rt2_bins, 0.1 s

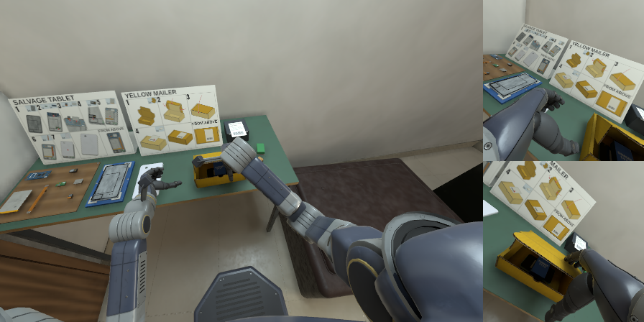R 501 -37 133, 10 0 -100, 99 2 10, 96, tips 15 -13 123, 21 107 124, 4 108 125, -13 107 122, -27 102 104. L 497 188 120, 62 -53 -58, -68 -73 -7, 80, tips 15 0 125, 21 -94 125, 4 -94 126, -12 -94 122, -27 -95 107. Base. Camera 108 -14 616, 64 -12 -76, -18 -98 0

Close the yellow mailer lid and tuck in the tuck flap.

0 127 128 124 129 129 128 0 128 128 128 128 128 128 128 128 128 128 128 128 128 128 128 132 130 131 134 132 115 42 128 128 128 128 128 128 128 128 128 128 128 128 128 128 128 128 128 128
